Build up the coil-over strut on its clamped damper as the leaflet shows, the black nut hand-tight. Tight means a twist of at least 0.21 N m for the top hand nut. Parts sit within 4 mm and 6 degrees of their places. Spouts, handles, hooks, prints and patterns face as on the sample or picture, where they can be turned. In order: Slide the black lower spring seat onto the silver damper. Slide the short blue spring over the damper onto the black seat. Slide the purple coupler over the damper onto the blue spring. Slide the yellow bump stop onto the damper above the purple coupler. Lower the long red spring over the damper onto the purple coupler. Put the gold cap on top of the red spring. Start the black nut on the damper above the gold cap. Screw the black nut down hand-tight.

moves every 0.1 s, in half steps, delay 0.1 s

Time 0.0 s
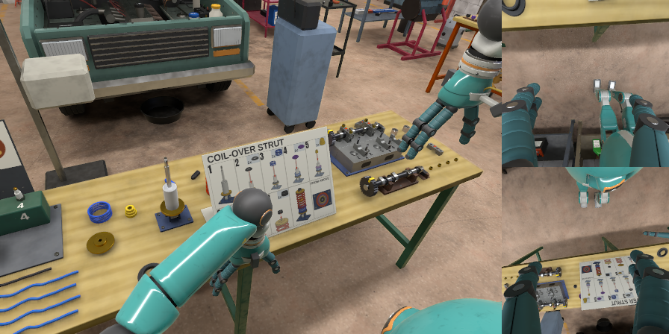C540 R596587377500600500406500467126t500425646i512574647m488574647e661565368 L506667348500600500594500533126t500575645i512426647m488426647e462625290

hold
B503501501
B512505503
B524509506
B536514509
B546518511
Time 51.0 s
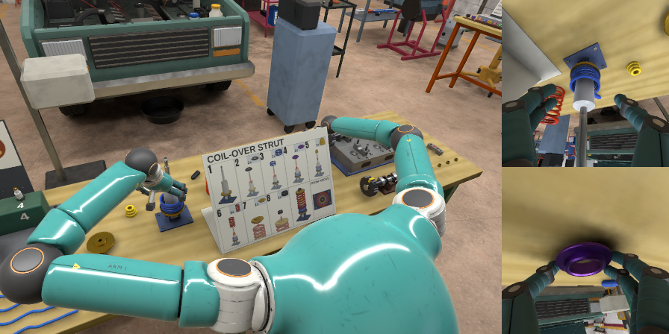C540 R558708524455584530435493424069t500454645i512544647m488535647e627635450 L446673418503589545400500507086t500552646i512450647m488449647e418622320

R498436500500502500500e508460497
R500414500498506500500e509448495
R500400498498516500500e513442490
R500394498500526500500e511436489
R498394498500530500500e506438487
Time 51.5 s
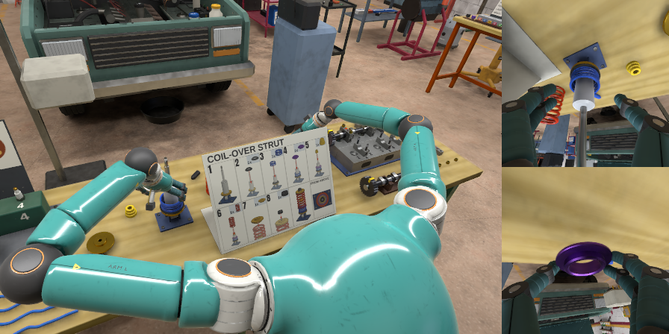C540 R558688524457584533429492430068t500454646i512544647m488535647e630625449 L445673418503589546400500507086t500552646i512450647m488449647e418622320

R498396498500530500500e501444490
R498394498500532500500e496448488
R495396495498532500500e489448489
R488400485498532500500
R479410477500534500500
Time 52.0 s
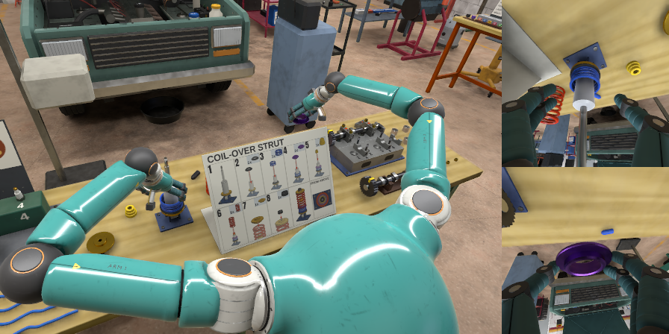C540 R557660523468584544412491454068t500454646i512544647m488535647e630610446 L446673418503589546400500507086t500552646i512450647m488449647e418622320

R469422466500536500500
R462432455500536500500
R450448442500536500500
R443462433500536500500
R436474426498534500500e440460492
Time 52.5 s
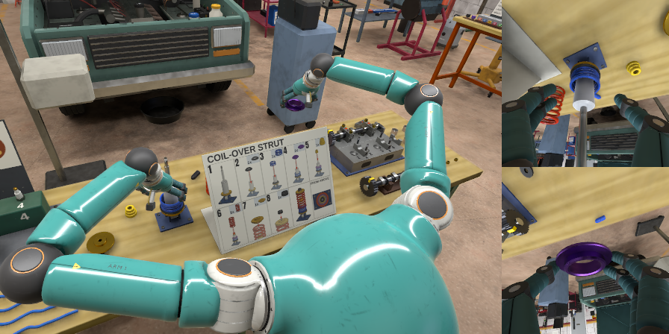C540 R547641511485584553401491485068t500454646i512544647m488535647e622598444 L446673418503589545400500507086t500552646i512450647m488449647e418622320

R433484420498532500500e432462491
R431488418500532500500e426468490
R431490418500532500500e420472486
R431490418498532500500e413476483
R431488418498532500500e410478477
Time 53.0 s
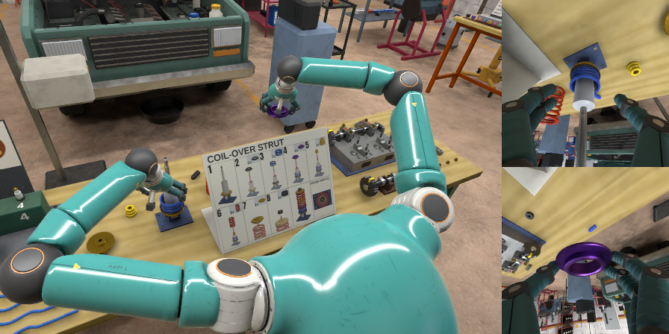C540 R529637490501584555402491516068t500454646i512544647m488535647e603589441 L446673418503589545400500507086t500552646i512450647m488449647e418622320

R431488420500530500500e408482472
R433490420500530500500e405486466
R436490426500530500500e408492464
R443488433500526500500e416496463
R457494449500518500500e440500470
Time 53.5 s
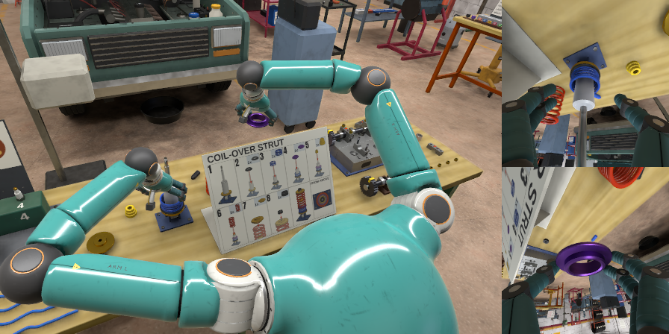C540 R511634469517583552410491543068t500454646i512544647m488535647e578584433 L445673418503589546400500507086t500552646i512450647m488449647e418622320

R474498469500512500500
R488496485
R497500496
hold
hold
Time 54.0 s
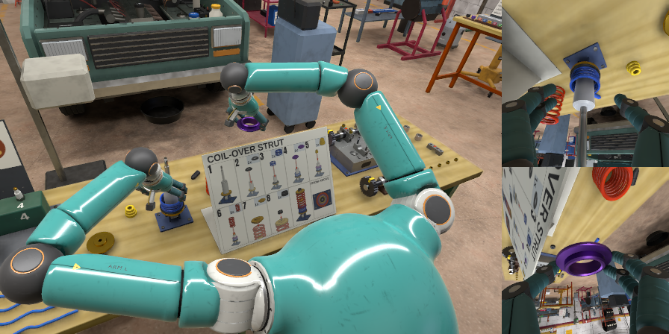C540 R507633463521583551414491550068t500454646i512544647m488535647e569585428 L446673418503589545400500507086t500552646i512450647m488449647e418622320

B500500501
B500503509
B501510524
B503517542
B504522555
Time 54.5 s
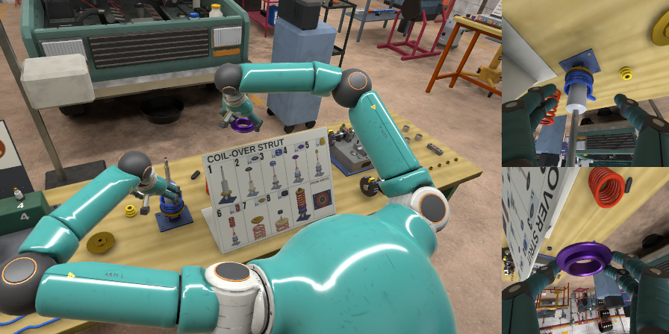C540 R499633460518584552411491545068t500454646i512544647m488535647e564585428 L440673411501589545400500502086t500552646i512450647m488449647e417622315

B504525563
R500498498500502500500 B503525566
B503524564
B503522555
B503517543
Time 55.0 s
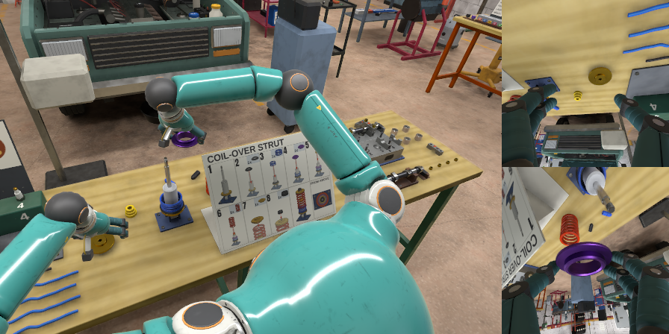C540 R457633436506584555403491524068t500454646i512544647m488535647e529585422 L411673376490589545402500479086t500552646i512450647m488449647e412622278

B502510527
B500504511
hold
hold
hold
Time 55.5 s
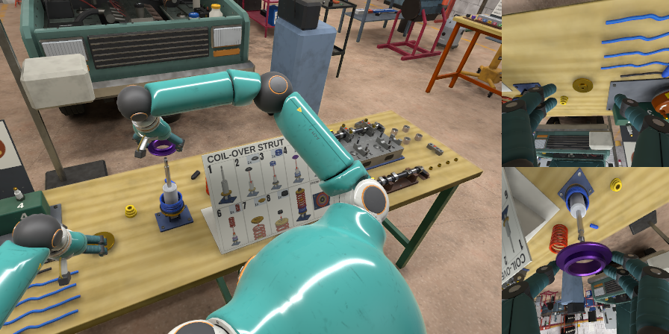C540 R446633428502584555402491517068t500454646i512544647m488535647e516585417 L405673364487589544404500472086t500552646i512450647m488449647e412622264

hold
hold
hold
R500504500
R501524506
R501548510502500498500
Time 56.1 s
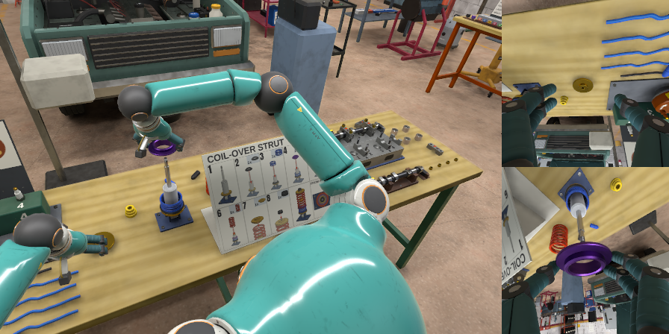C540 R446633428502584555402491517068t500454646i512544647m488535647e517585417 L405673365487589544404500472086t500552646i512450647m488449647e412622264

R501574508
R499592504
R500598500e486534514
R500594500e485530508
R500576500e487532510
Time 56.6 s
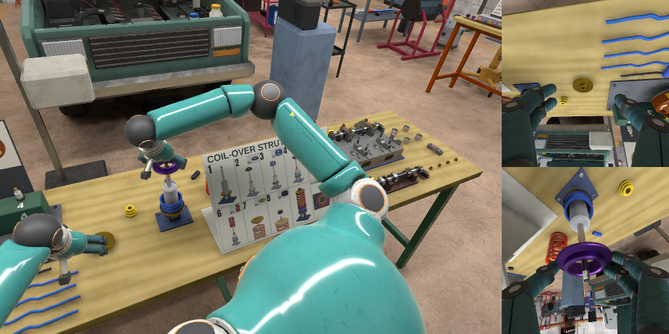C540 R446657430503583556402492517068t500454646i512544647m488535647e513594422 L404673365487589544404500472086t500552646i512450647m488449647e412622264

R500554500e491524507
R500528498e496510503
Re500504502
hold
hold
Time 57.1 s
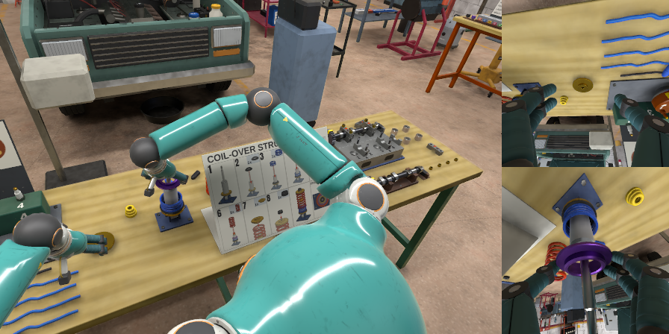C540 R446667430503583555402492517068t500454646i512544647m488535647e512599423 L405673364488589544404500472086t500552646i512450647m488449647e412622264

hold
hold
R500512500
R500524500
R500528500
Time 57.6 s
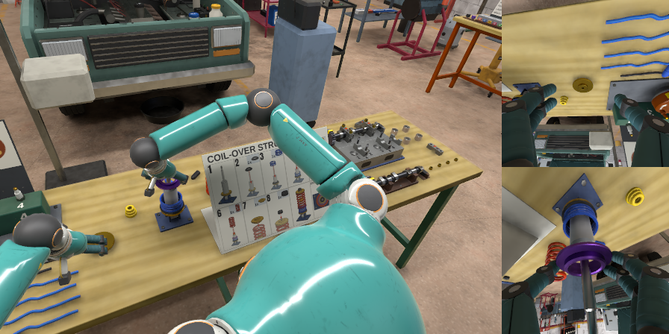C540 R446668430503583555402492517068t500454646i512544647m488535647e511600423 L404673365487589544404500472086t500552646i512450647m488449647e412622264

R500524500
R502532500
R502542500
R500548500
R500546500e490520497
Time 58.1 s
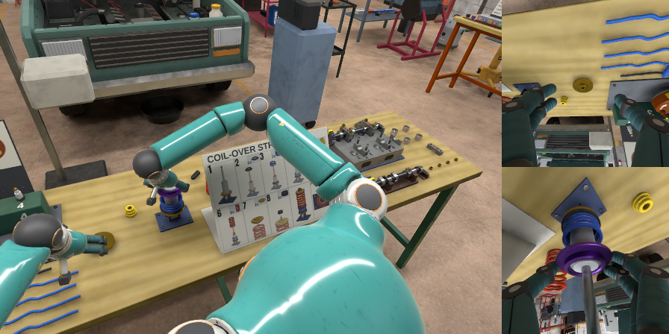C540 R446676430503583555402492517068t500454646i512544647m488535647e510603424 L404673365487589544404500472086t500552646i512450647m488449647e412622264

R500536500
R500524500500500502500
R500514500
hold
hold
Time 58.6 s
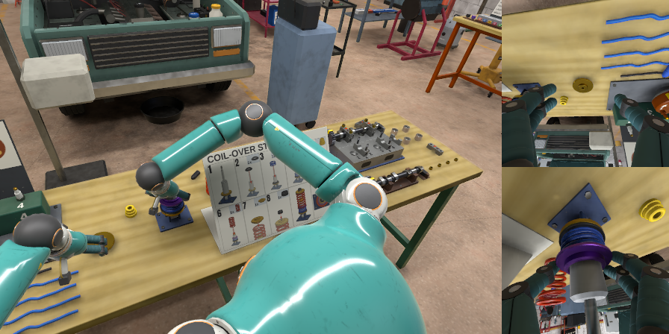C540 R446685430502583556402491517068t500454646i512544647m488535647e508607424 L404673365487589544404500472086t500552646i512450647m488449647e412622264

R500502500t500511499i500489499m500493498
Rt500504500i500496500m500498500
Rt500499500i500501500m500501500
Rt500498500i500502500m500502500
Rt500497500i500503500m500504500
Rt500496500i500504500m500505500
Rt500491500i500509500m500517500
Rt500494500i500506500
Rt500497500
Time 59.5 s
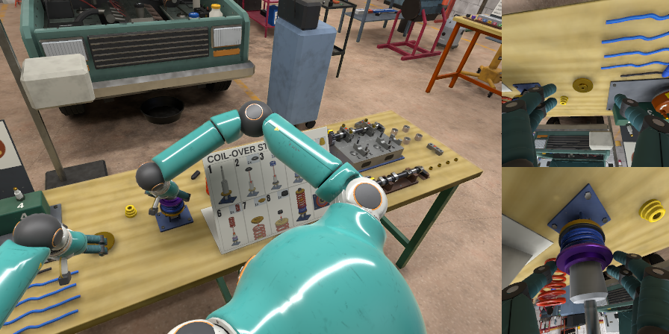C540 R446685430502583556402491517082t500448646i512550647m488543647e508607424 L404673365487589544404500472086t500552646i512450647m488449647e412622264

hold
hold
hold
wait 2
R500480488 L502506514t500490500i500508500m500507500
R499460474 L502512532500502500500t500486500i500512500m500511500
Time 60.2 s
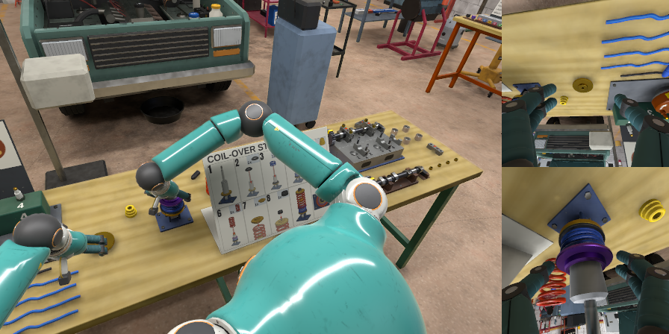C540 R446685430502583556402491517091t500445646i512553647m488554647e508607424 L404673365487589544404500472085t500552646i512450647m488449647e412622264

R497442460 L503518554t500489500i500512500m500511500
R498428452 L504524574500502500500t500494500i500512500m500511500
R498414456496506499500e502456471 L505530588500504500500i500510500m500512500
R498406468490510497500e507456475 L506534594502504500500t500496500i500505500m500505500
R498398484484514498500e512460484 L507534598502504502500t500495500i500504500m500505500
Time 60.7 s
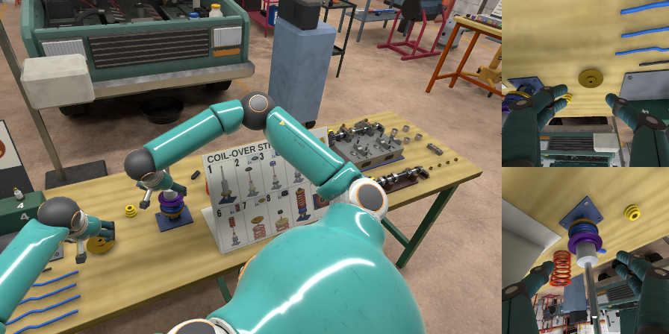C540 R446666419504584554402492520091t500445646i512553647m488554647e508599419 L406680383489589544403500475055t500539646i512467647m488466647e407630280

R500394498482520498500 L507532598t500495500
R504402512478522499500 L507532598502504500500t500499500i500501500m500501500
R505414524476524501500 L507534596502504500500t500495499i500504499m500504499
R512438545476526503500 L507534596502504502500t500497500i500501500m500501500
R520468564476526503500 L507532596500504502500t500495499i500503499m500504499
